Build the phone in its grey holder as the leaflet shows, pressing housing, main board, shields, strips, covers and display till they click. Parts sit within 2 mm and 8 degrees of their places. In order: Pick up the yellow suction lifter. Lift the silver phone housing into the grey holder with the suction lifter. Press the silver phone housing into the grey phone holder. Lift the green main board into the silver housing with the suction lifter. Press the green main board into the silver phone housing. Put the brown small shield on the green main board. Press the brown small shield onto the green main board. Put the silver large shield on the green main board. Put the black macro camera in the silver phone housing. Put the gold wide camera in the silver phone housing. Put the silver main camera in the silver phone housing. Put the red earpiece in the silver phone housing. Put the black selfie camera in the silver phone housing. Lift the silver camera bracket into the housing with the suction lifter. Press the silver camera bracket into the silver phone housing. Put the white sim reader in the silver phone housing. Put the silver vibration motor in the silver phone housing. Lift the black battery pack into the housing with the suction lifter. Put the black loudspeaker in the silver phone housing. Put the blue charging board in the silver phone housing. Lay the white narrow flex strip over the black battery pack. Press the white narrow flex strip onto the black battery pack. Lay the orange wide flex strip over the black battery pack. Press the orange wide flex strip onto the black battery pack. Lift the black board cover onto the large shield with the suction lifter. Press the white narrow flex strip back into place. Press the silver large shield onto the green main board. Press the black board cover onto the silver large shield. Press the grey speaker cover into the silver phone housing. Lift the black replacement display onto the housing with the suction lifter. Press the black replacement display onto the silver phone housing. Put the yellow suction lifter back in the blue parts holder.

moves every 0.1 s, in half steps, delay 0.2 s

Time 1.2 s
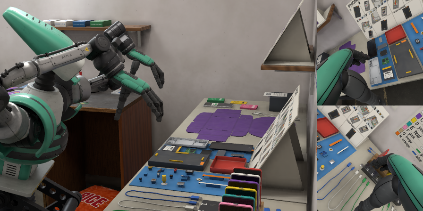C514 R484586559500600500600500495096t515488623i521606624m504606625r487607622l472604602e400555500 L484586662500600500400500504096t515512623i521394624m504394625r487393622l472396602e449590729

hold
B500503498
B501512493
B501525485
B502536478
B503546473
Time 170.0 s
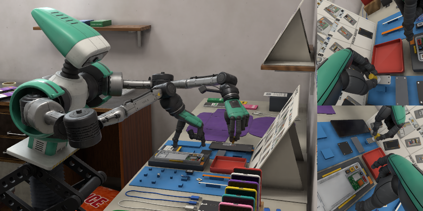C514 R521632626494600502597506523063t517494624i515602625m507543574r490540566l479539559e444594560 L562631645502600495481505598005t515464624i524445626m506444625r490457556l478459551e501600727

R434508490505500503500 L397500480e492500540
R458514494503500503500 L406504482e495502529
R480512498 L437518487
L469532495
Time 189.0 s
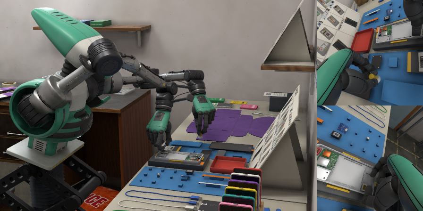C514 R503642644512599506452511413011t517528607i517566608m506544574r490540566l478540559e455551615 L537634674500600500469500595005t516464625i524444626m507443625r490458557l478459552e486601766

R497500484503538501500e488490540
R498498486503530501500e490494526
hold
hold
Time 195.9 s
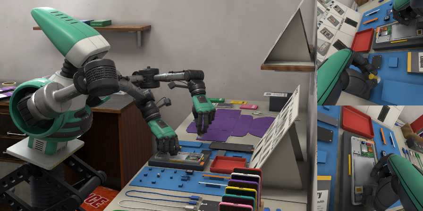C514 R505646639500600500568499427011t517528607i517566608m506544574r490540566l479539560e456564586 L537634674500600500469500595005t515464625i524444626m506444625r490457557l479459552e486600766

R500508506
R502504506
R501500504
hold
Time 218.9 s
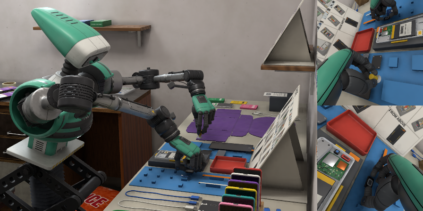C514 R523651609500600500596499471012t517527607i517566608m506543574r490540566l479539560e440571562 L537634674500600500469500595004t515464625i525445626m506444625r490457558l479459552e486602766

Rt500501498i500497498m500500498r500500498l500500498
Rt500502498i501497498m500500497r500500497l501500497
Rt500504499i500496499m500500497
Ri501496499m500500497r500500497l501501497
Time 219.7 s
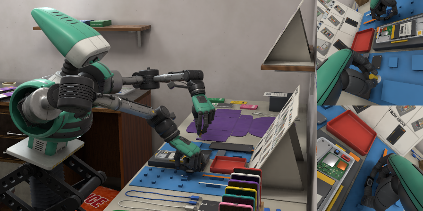C514 R523651609500600500596499471012t517527607i518565608m506543569r490540561l479540555e440571562 L537634674500600500469500595004t516464625i525445626m506444625r490457558l479459552e486602766

R500484500m500500497r500501498l500501498
R499468503
R494454506 L500498500
R487450512m500501499r499501499l500501499
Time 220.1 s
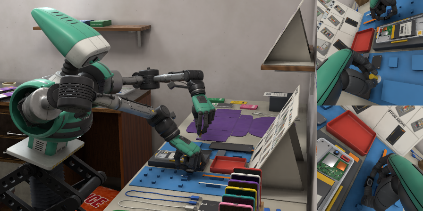C514 R523649609500600500596499471012t518527607i518565608m507543566r490540559l479540553e439570562 L537634674500600500469500595004t516464625i525445626m506444625r490457558l479459552e486602766

R467466536501502502500
R446486559501502504500e499478511
R433496574501502504500e509478520
R428498578499504504500e514478523
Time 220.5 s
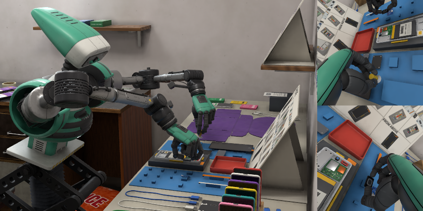C514 R518641614500600500595500470012t518527607i518565608m506544565r490541558l478542552e438566563 L537633674500600500469500595004t516464625i525445626m506444625r490457558l479459552e486602766

R428502576e519482527
R434506569501502504500e522486531
R456524546e522496524
R481536521
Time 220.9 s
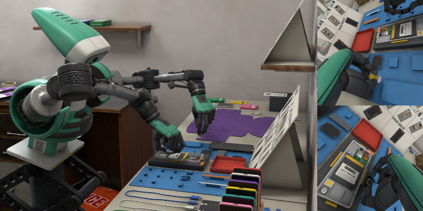C514 R505641629499600500595501468012t518527607i518565608m506544565r490542558l478542552e440562567 L537633674500600500469500595004t516464625i525445626m506444625r490457558l479459552e486602766

R496526506
R498508501
hold
hold
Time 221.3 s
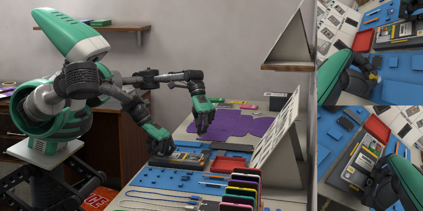C514 R499646635497600501595503468012t518527607i518565608m506544565r490542558l478542552e444563571 L537634674500600500469500595004t516464625i525445626m506444625r490457558l479459552e486602766

R501502502500502500500
R503502501500504500500
R500504500
R500504500
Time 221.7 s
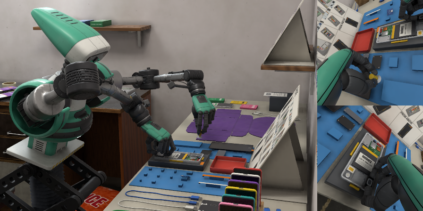C514 R499647635497600501594503467012t518527607i518565608m506544565r490542558l478542552e445563571 L537633674500600500469500595004t516464625i525445626m506444625r490457558l479459552e486602766

hold
hold
hold
hold
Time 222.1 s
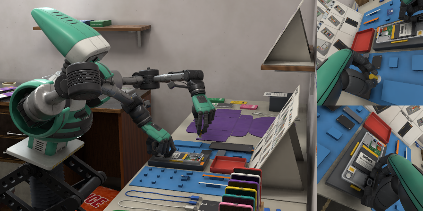C514 R499647635497600501594503466012t518527607i518565608m506544565r490542558l478542552e445563571 L537633674500600500469500595004t516464625i525445626m506444625r490457558l479459552e486602766

R498500501
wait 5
R498500501
hold
hold
hold
Rt499501500i500497499
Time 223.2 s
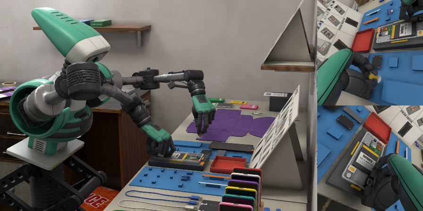C514 R499647635497600501594503466012t518528607i518565608m506544565r490542558l478542552e445563571 L537633674500600500469500595004t516464625i525445626m506444625r490457558l479459552e486602766

Rt499500500i500499500
Rt500499500i500501500
Rt500498500i500502500
Rt500497500i500503500
Rt500496501i500504500
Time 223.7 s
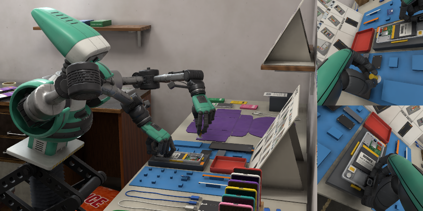C514 R499647635497600501594503466013t517527607i518566608m506544565r490542558l478542552e445563571 L537633674500600500469500595004t516464625i525445626m506444625r490457558l479459552e486602766

Rt500495500i500505500
hold
Ri499503500
Rt499500500
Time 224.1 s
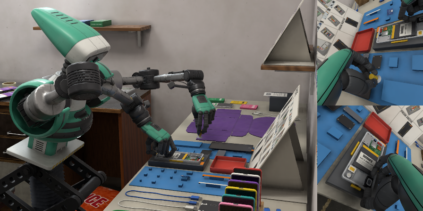C514 R498647635497600501594503466019t517523607i518570608m506544565r490542558l478542552e445563571 L537633674500600500469500595004t516464625i525445626m506444625r490457558l479459552e486602766

Rt500502500
hold
R500494500
R500480500
R508472487494500502500m500500503r500500502l500500502
R519476467485500505500i500499500m500499506l500500503
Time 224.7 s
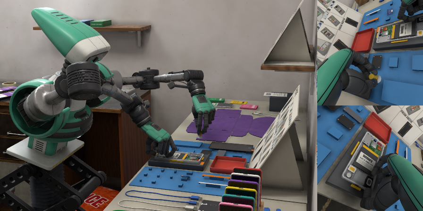C514 R499646635497600501594503466020t517523607i517572608m506544565r490542558l478542552e444563571 L537634674500600500469500595004t516464625i525445626m506444625r490457558l479459552e486602766

R531486446475500506500m500500506r501497504l501498505 Lt500492498
R541494432467500508500m500500506r501498504l500499503e506484519
R545498423463500510500i500499500
R546500420463500508500m500500503r500500502l500500502
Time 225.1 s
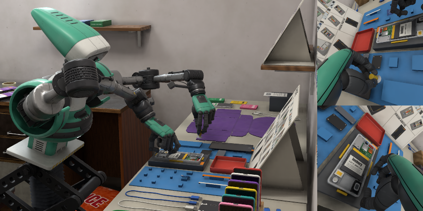C514 R502642628495599491594502466019t517523607i517571608m506543570r490541560l478541555e443561571 L537633674500600500469500595004t516464625i525445626m506444625r490457558l479459552e486602766

R546504420463500508500r499501503l501499503
R545508423463500508500
R534520441473500507500l500499501e525524511
R516538470486500502500e523538499
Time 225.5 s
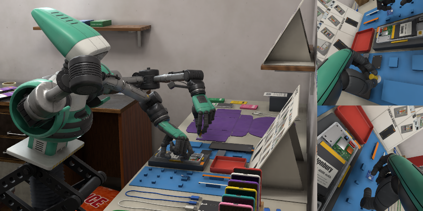C514 R513642608487591461594499466018t517523607i517570608m506544574r490540565l479540559e448560577 L537633674500600500469500595005t515464625i525445626m506444625r490457558l479459552e486602766

R503538491494498500500e517528501
R500520500l501500500
hold
hold
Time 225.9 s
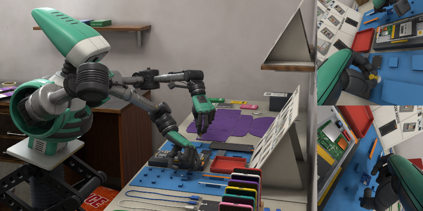C514 R517649602485586452594498466018t517523607i517570608m506544574r490540566l478539559e451565577 L537634674500600500469500595005t515464625i525445626m506444625r490457558l479459552e486602766

hold
Rt500506500i501495500
Rt500510500
Ri501495500
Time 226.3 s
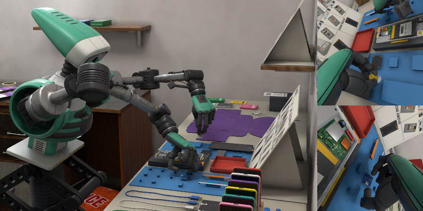C514 R517649602485586452594497466017t517524607i517569608m506544574r490540566l479539560e451565577 L537633674500600500469500595005t515464625i525445626m506444625r490457558l479459552e486602766

Rt500501500i500495500
Rt500498500i500495500
Rt500498500
Rt500502500
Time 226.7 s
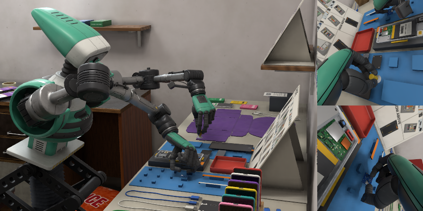C514 R517649602485586452594497466007t517531607i518563608m507544574r490540566l479539560e451565577 L537633674500600500469500595005t515464625i525445626m506444625r490457558l479459552e486602766

Ri500499499
Rt501503498i501495498m500500499r500500499l500500499 Lt502491497
Rt500501500i500499500m499500500r501500500l500499500
R499502498t500502499i500498499l500500499
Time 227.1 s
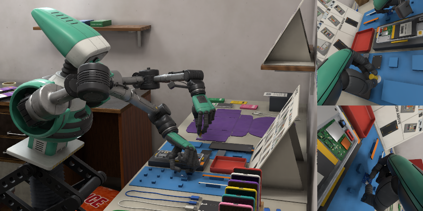C514 R517649602485586452594497466005t517532607i518561608m507544574r490540566l479539560e451565577 L537633674500600500469500595005t515464625i525445626m506444625r490457558l479459552e486602766

R499508496t500501501i500502501m500500501r500500501l500500501
R498512494
R498512494e501516489
R497508497
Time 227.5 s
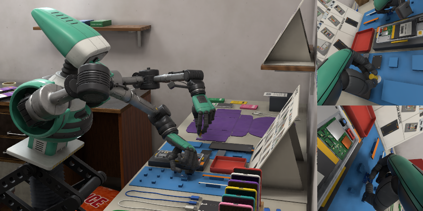C514 R517651601485586452594497466002t518534606i518560608m506544574r490540566l478539560e451566576 L537633674500600500469500595004t516464625i525445626m506444625r490457558l479459552e486602766

hold
hold
Rt500505500i500495500 Lt501490497m500505498r500500499l500499499
Li498507498
hold
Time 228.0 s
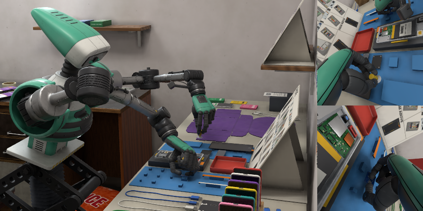C514 R517651601486586452594497466003t518534607i519560608m506544574r490540566l478539560e451568575 L537634675500600500469500595004t516464625i525445626m506444625r490457558l479459552e486602766

Rt500499500i501495500 Lr500500499
Rt500497499i500499499
Rt500500498i500497498m500500498r500500498l501500498
Rt500502498i500498498m500500497r500500497l501500497
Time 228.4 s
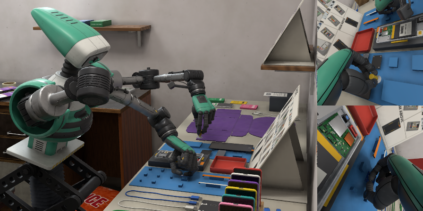C514 R516652601485586452594497466000t518538607i519556608m506544574r490540566l478539560e451568575 L537633674500600500469500595004t516464625i525445626m506444625r490457557l478458551e486602766

Rt500504499i500496499m500500497
R500498500t500504499m500500497r500500497l501500497
Rm500500497r500500497
Ri501497498m500500497l500500498
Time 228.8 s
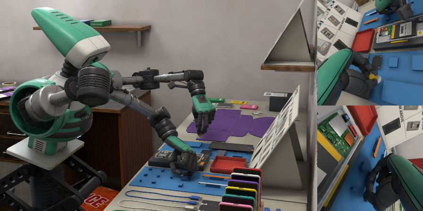C514 R516652601485586452594497466000t518536606i519554608m507544572r490540564l479539557e451568575 L537633674500600500469500595004t516464625i525445626m506444625r490457556l478458551e486602766

Rm500500497r500500497l500500498
Rm500500497l500501498
R500492500
R500476500m500500497r500501498l500501499
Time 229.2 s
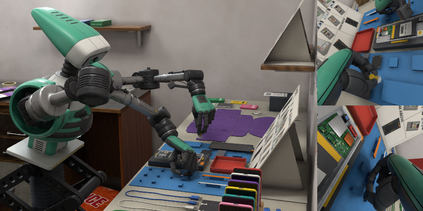C514 R517652601485586452594497466000t518536607i519554608m507544568r490540560l479539555e451568575 L537633674500600500469500595004t516464625i525445626m506444625r490457556l478458551e486602766

R499460503502500499500
R497452505
R488456523508500499500t501504498i500496499r500501499l500501499
R477470552520500498500
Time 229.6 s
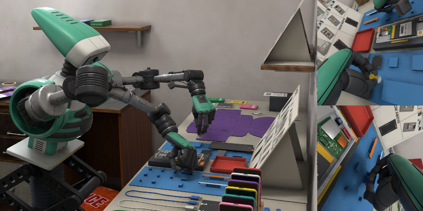C514 R516646601486587452594497466000t517537607i519554607m507544565r490541558l478540553e449565574 L537633674500600500469500595004t516464625i525445626m506444625r490457556l478458551e486602766

R466484576528498495500e490492495
R460494586532498496500e492494494
R457498589536498495500
R458498591536498495500
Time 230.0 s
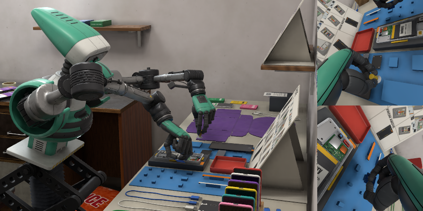C514 R511641614488593466595500467000t518537607i519554608m507544564r490541558l478541552e446563573 L537634674500600500469500595004t516464625i525445626m506444625r490457556l478458551e486602766

R457502589536498495500
R461504588534498495500e504506499
R469514569527500498500
R482530537515500500500
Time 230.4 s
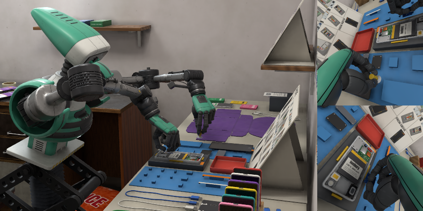C514 R502641634493599492595505469000t518536607i519554609m507544564r490541558l478541552e447565572 L537634674500600500469500595004t516464625i525445626m506444625r490457556l478458551e486602766

R494532513
R498518501502500499500
R499504498502500499500
R500500500
